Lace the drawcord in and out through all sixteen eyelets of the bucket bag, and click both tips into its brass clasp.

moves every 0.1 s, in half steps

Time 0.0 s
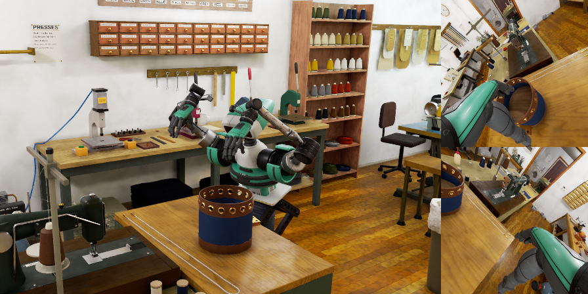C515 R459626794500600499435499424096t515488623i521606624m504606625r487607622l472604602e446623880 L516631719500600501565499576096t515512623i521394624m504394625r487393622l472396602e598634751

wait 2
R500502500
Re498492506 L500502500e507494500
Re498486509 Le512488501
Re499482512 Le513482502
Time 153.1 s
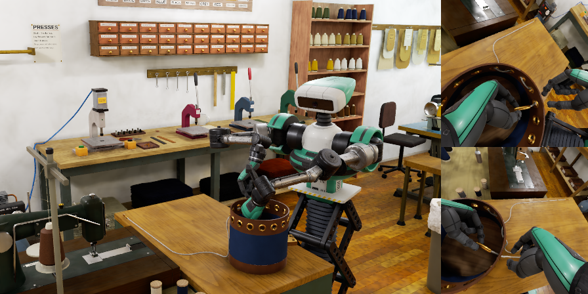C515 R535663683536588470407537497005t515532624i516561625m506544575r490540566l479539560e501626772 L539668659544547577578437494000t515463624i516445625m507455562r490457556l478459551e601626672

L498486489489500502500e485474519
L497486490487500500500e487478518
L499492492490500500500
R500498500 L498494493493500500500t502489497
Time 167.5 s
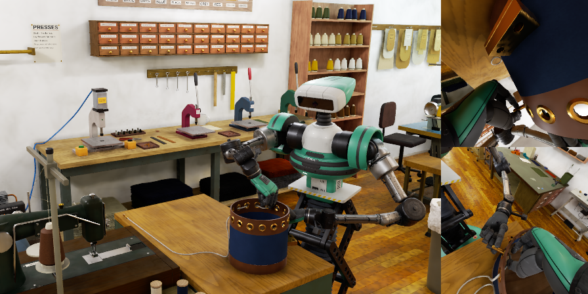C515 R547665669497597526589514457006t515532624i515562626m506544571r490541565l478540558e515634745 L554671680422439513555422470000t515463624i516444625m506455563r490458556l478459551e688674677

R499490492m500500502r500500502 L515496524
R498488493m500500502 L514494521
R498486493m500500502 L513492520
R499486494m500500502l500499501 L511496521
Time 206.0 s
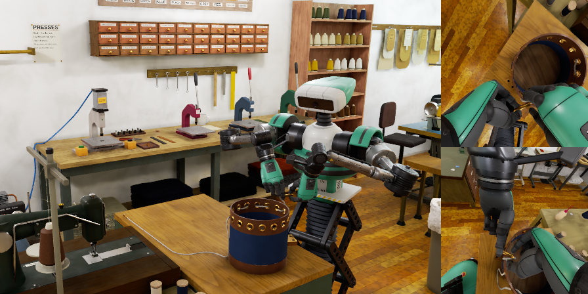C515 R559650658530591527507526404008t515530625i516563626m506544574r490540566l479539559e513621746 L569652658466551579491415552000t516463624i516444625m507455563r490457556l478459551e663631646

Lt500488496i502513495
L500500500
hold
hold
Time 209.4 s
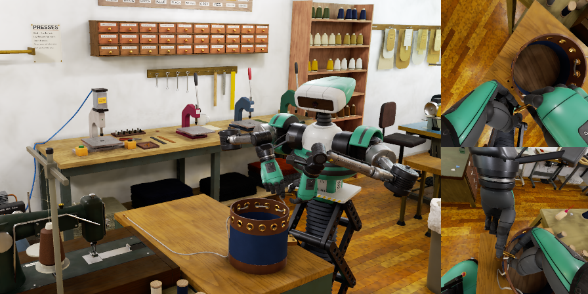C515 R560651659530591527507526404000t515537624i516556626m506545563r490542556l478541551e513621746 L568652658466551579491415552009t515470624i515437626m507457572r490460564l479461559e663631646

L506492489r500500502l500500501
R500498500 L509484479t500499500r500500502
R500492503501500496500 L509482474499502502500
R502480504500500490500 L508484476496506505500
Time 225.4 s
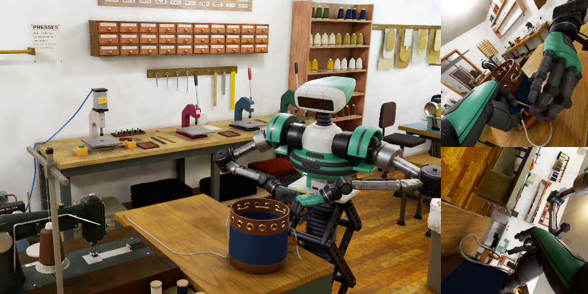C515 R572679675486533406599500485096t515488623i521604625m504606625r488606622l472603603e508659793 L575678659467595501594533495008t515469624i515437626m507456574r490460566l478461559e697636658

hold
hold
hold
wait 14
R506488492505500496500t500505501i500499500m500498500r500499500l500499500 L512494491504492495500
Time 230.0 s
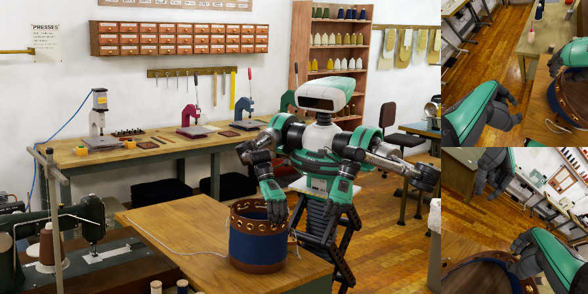C515 R551662626500600500542500409021t515529624i521566625m504565625r488565622l472567609e532631729 L593654623477589540523465591008t515469624i515437626m507456574r490460566l478461559e687630652

R500522500i500496500m500495500r500495500
R500512500t500504500i500496500m500495500r500495500l500494500
Rt500504500i500495500m500495500r500495500l500494500
Rt500505500i500495500m500495500r500495500l500494500
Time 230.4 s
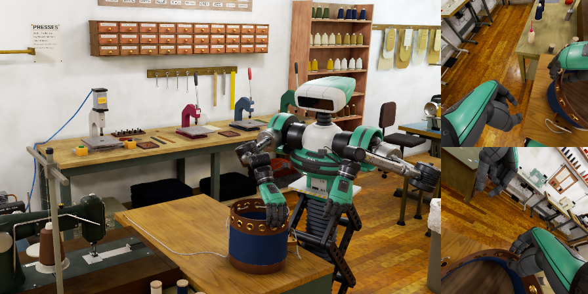C515 R551664626500600500542500409011t516534625i521560625m504559625r488559622l472560609e532633729 L593654623477589540523465591008t515469624i515437626m507456574r490460566l478461559e687630652

Rt499505500i500495500m500495500r500495500l501494500
Rt499505500i500495500m500495500r500494500l501494500
Ri500495500m500495500r500494500
Rt500500499i500495500m500500499
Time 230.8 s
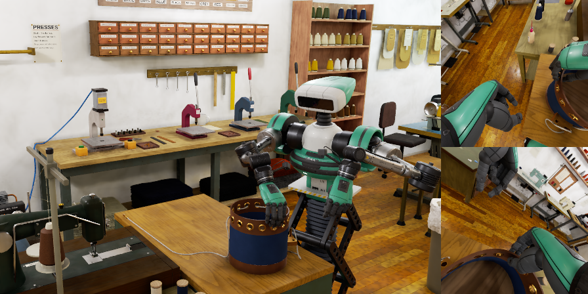C515 R551664626500600500542500409003t515537625i521555625m504555626r488553622l473554610e532632729 L593654623477589540523465591008t515469624i515437626m507456574r490460566l478461559e687630652

R498500499t500502499i500496500m500498499r500499499
R489498494500510500500t502520493i499492497m500495497r500497498l500498500
R478496489500522500500t504536483i499485492m501490496r501495498
R463496479499538502500t506546473i498479488m501487494r501495498
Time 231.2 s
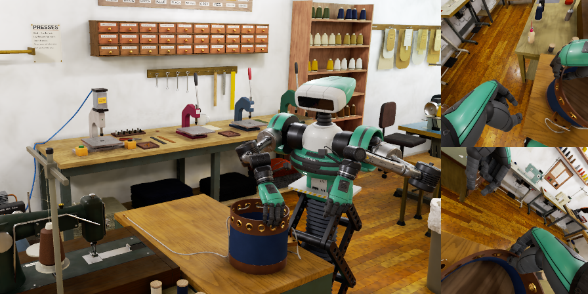C515 R549664625500600500533500406000t517539625i521553625m504554625r487553622l473552610e532632729 L593654623477589540523465591008t515469624i515437626m507456574r490460566l478461559e687630652

R449496471499550502500t504544473m501487493r501494497e503478492
R436496472500554500500r501492496e502466497
R428496476500556500500m500486492l501497499e506462495
R422496484500558500500t504542474e508460493
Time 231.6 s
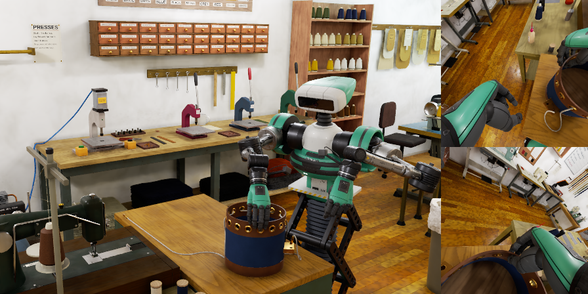C515 R537664619500600500496500400000t516540624i522552625m503555625r487555622l472552610e534626727 L593654623477589540523465591008t515469624i515437626m507456574r490460566l478461559e687630652

R419496491500558500500i497480489e511464496
R414496500499560502500e509474492
R415496506499560502500e512484491
R418496513499558502500e510488493
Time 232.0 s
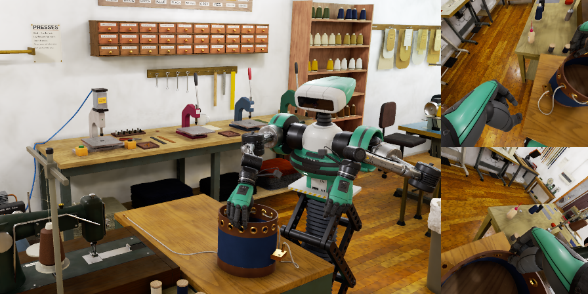C515 R523664618500600500461500408000t516540624i522552624m502554625r487554622l472552610e536621726 L593654623477589540523465591008t515469624i515437626m507456574r490460566l478461559e687630652

R419496521499558502500
R421496528500560500500
R425496536502560501500t504542474i498481490m503486493l503497499
R429496544500558503500
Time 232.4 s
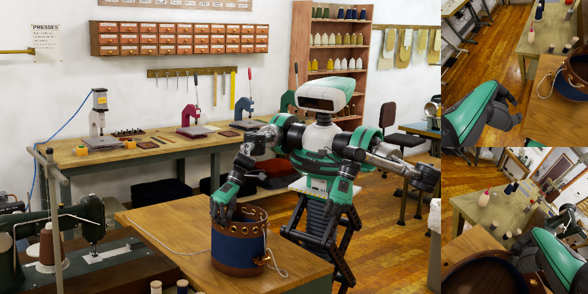C515 R505664624500600500425500434000t515540624i521552624m501554625r487554622l472551610e537620725 L593654623477589540523465591008t515469624i515437626m507456574r490460566l478461559e687630652

R434496550500558503500
R439496557500558500500
R446498562500558500500
R454498568502558501500m504485492
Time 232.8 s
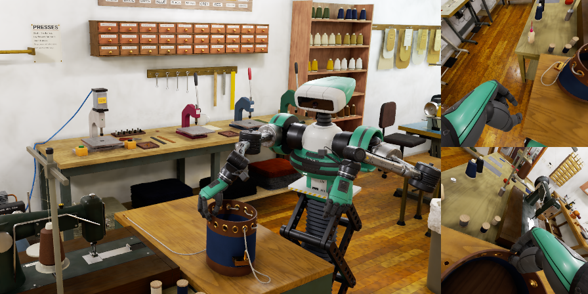C515 R493664635500600500405500469000t515540624i520552624m501554625r487553622l473551610e533619728 L593654623477589540523465591008t515469624i515437626m507456574r490460566l478461559e687630652

R461496571502558501500
R469496574502558501500
R476498577502556501500t503542474m497487493l501498499
R484498581500556500500e466492525
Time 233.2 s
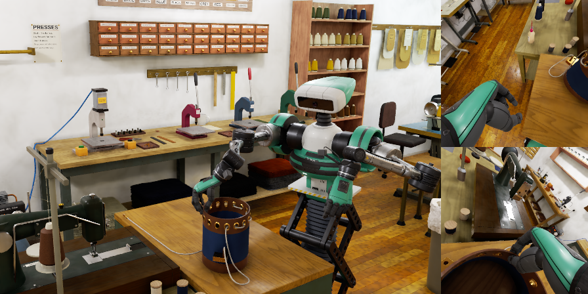C515 R487664650499600500400499509000t515540624i520552625m506554625r487553622l473551610e526619733 L593654623477589540523465591008t515469624i515437626m507456574r490460566l478461559e687630652

R491498581501556498500e471492525
R501496581501556498500m501486492r502491496e472492527
R510496580503556500500
R518496579503556500500
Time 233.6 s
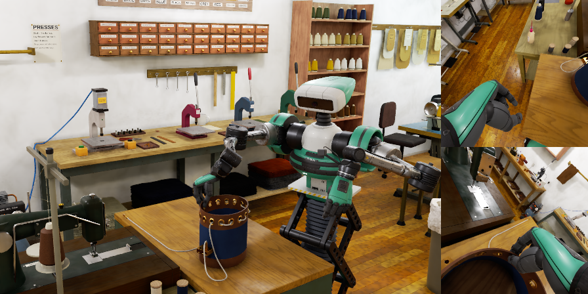C515 R486664667499600500412499548000t516540624i520552625m507554625r488553622l473551609e519618739 L593654623477589540523465591008t515469624i515437626m507456574r490460566l478461559e687630652

R525496577501556498500e478488526
R533496573501556498500e483464525
R540496570501556498500e489448524
R546496565501556498500e495444519
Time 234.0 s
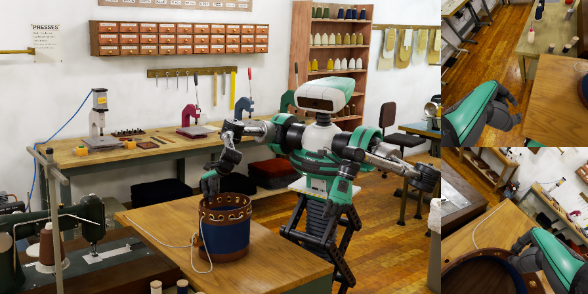C515 R492664680499600500434500575000t516540624i520552625m507554625r488553622l473550609e515612745 L593654623477589540523465591008t515469624i515437626m507456574r490460566l478461559e687630652

R551496559501554498500e500450517 Le500498500
R543496545501542498500e502462511
R534496531501530498500e501476508
R521496516501518498500
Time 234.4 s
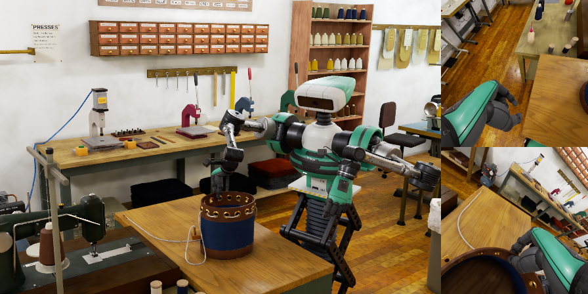C515 R500664690499600500461499592000t516540624i520552625m507554625r488552622l473550609e514603749 L593654623477589540523465591008t515469624i515437626m507456574r490460566l478461559e687629652

hold
hold
hold
Rt503541475m498485491
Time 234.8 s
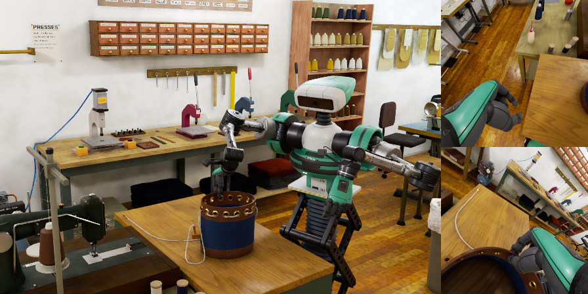C515 R501664691500600501463499593000t516540624i520553625m507554625r488552622l473550609e514603749 L593654623477589540523465591008t515469624i515437626m507456574r490460566l478461559e687629652

hold
hold
Rm503486493
hold
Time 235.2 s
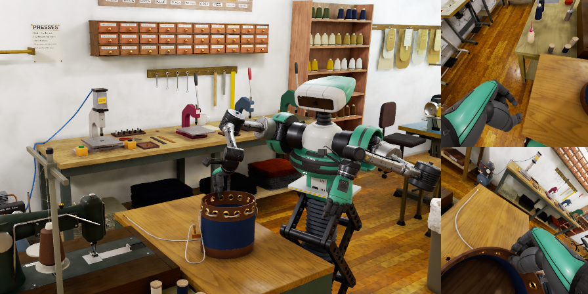C515 R501664691500600501463499593000t514541624i520553625m501553625r488552622l473550609e514603749 L593654623477589540523465591008t515469624i515437626m507456574r490460566l478461559e687629652

hold
hold
hold
R501500498500500500500t504540476m504486492l500499499
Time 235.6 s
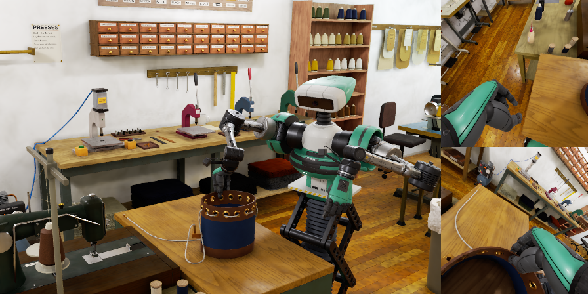C515 R501663691500600501463499593000t515541624i520553625m501554625r488552622l473550609e514603749 L593654623477589540523465591008t515469624i515437626m507456574r490460566l478461559e687629652

hold
hold
hold
Rt503533482i500483492m504487493r501494497
Rt500514495i500493498m502495498r500498499
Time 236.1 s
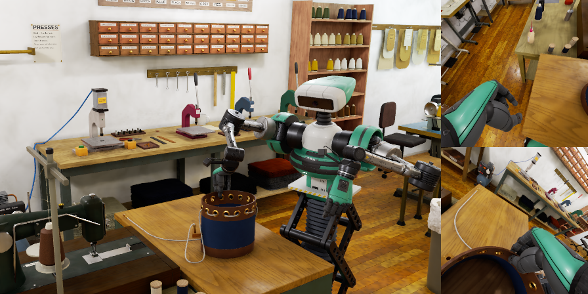C515 R501664692500600502462498593000t515541624i519553625m502554625r488552622l472549608e514603749 L593654623477589540523465591008t515469624i515437626m507456574r490460566l478461559e687629652

Rt500499500i500501500m499500500r500501500l500501500
R499500492m498501500r500501500
Rt500498499i500501499m499501499r500501500l499502500
Rt500497500i500500499m500501499r500501499l499502500
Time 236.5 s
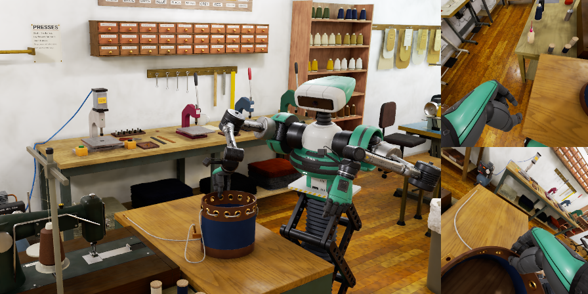C515 R501664692500600502463498593003t515540624i519557626m501558626r487556623l472552609e514603749 L593654623477589540523465591008t515469624i515437626m507456574r490460566l478461559e687629652

Rt500494500i500503499m499503499r500505499l500506500
Rt500489500i501509499m501508498r501504498l501515500
Rt500486500i501516499m501513498r500511499l502521499
Rt500488500i502517499m503514498r501516499l501515500
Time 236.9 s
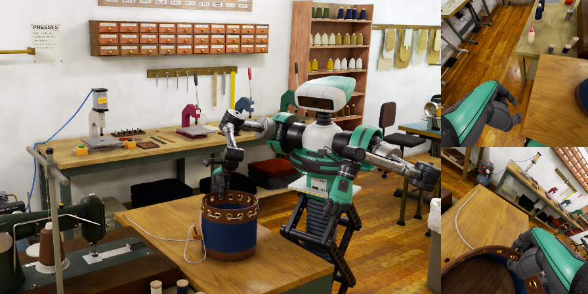C515 R501664691500600502463499593021t515530624i520566625m501566624r488563621l472566609e514603749 L593654623477589540523465591008t515469624i515437626m507456574r490460566l478461559e687629652

Ri501508500m502508500r501515499l501509500
Ri501499501m502501501r500505500l500502501
Ri500495501
R500498500497492500500r499496501e500488507
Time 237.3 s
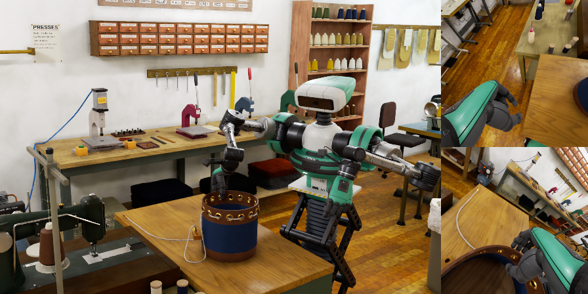C515 R501664691500600501463499593036t514522624i521573625m504573625r488574621l473574609e514603749 L593654623477589540523465591008t515469624i515437626m507456574r490460566l478461559e687629652

R500494500497484500500m500499500e503472512
R500472500497486500500m500499500e512456507
R500450500e518452506
R500442500500498500500e519458502
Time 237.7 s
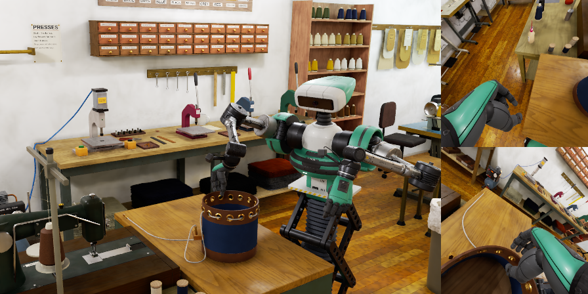C515 R501658691500600499455500589034t514522624i521571625m504572625r487572622l473574609e516595750 L593654623477589540523465591008t515469624i515437626m507456574r490460566l478461559e687629652

R500450500e518464503
R499470502e512478501
hold
hold
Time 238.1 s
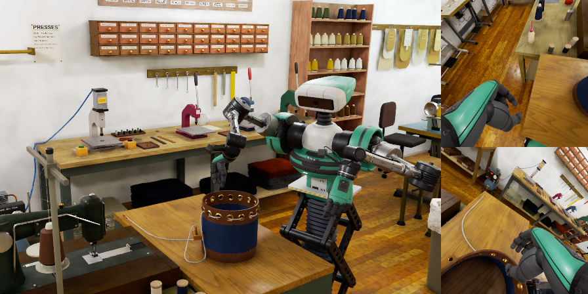C515 R501651691500600500455500589034t514522624i521571625m504571625r487572622l473574609e519590751 L593654623477589540523465591008t515469624i515437626m507456574r490460566l478461559e687629652

hold
R513498490497492500500r500499500l500499500 L504500498500498500500
R526498479496482502500t501505500i500497500m500499500 L509502494
R544502465496468502500t501501500i500499500 L509502494
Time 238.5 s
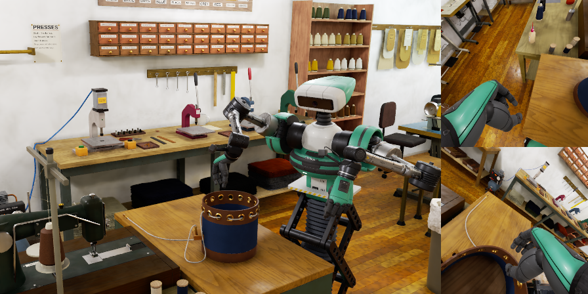C515 R503651689499600498449501586033t515523624i521571625m504571625r487571622l473573609e520590750 L594654622477589540522465591008t515469624i515437626m507456574r490460566l478461559e688629652

R559506455497456500500t501504500i500497500 L506500495
R568508446500450500500t500498500i500501500 L504498495
R572510444500448500500e534490468 L504498495
R576508442501446498500 L505498496
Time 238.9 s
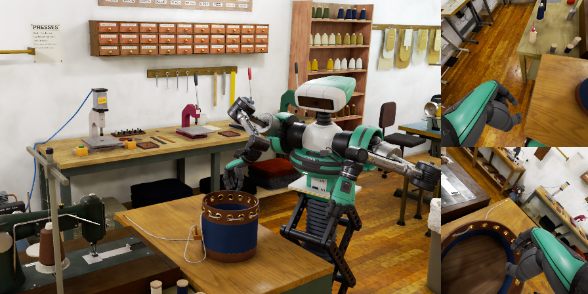C515 R517653678500600498423501564031t515524624i521570625m504570625r487571622l473573609e525589745 L595654621477589540522465591008t515469624i515437626m507456574r490460566l478461559e688629653

R575506444503448500500 L506498495
R575506447502450501500 L506498495
R572508452499452502500 L505498496
R555506464500462500500 L504498498
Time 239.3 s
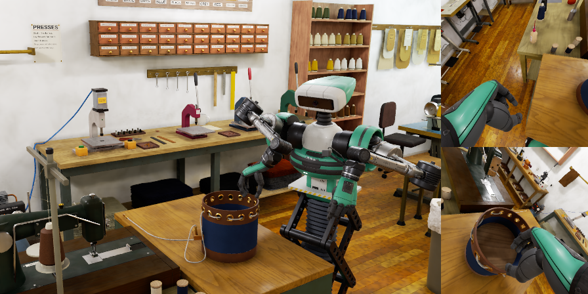C515 R533655666500600499405500531033t515523624i521570625m504570625r487571622l473573609e532589738 L596654620477589540522465591008t515469624i515437626m507456574r490460566l478461559e689629653

R535504477500474500500
R517500488
R505500496
Re503494502 L500500500
